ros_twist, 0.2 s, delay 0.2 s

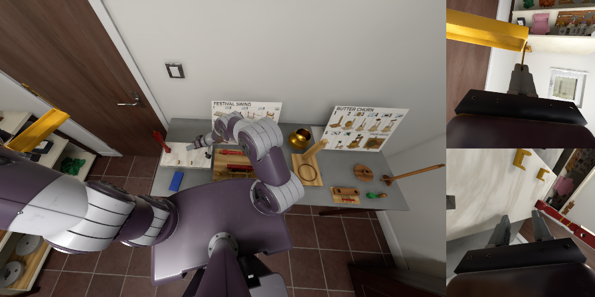R 469 91 95, 21 72 -66, -40 68 62, 44. L 362 618 535, 48 68 -55, -82 57 0, 3. Base. Camera 5 -11 922, 45 -10 -89, -21 -98 0

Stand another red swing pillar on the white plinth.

right_twist: {linear: {x: -0.017, y: -0.070, z: 0.004}, angular: {x: 0.16, y: 0.52, z: -0.45}}
right_gripper: {position: 0.044}
left_twist: {linear: {x: 0.000, y: 0.000, z: 0.000}, angular: {x: 0.00, y: 0.00, z: 0.00}}
left_gripper: {position: 0.000}
cmd_vel: {linear: {x: 0.000, y: 0.000}, angular: {z: 0.00}}
